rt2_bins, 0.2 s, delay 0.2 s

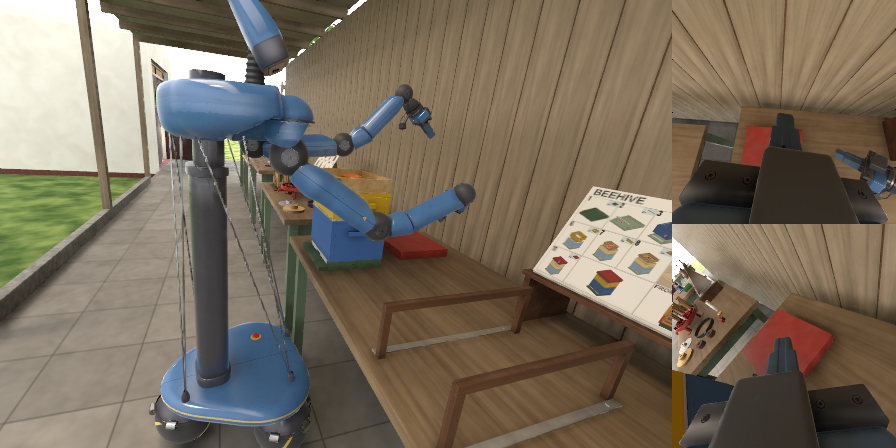R 770 -200 966, 51 76 -40, 68 -65 -35, 0. L 804 -7 1243, 74 -9 -66, -19 -98 -9, 0. Base. Camera -221 -1092 1227, 46 84 -29, 89 -45 9

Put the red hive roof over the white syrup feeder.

0 128 128 128 128 128 128 255 128 128 128 128 128 128 255 135 135 131
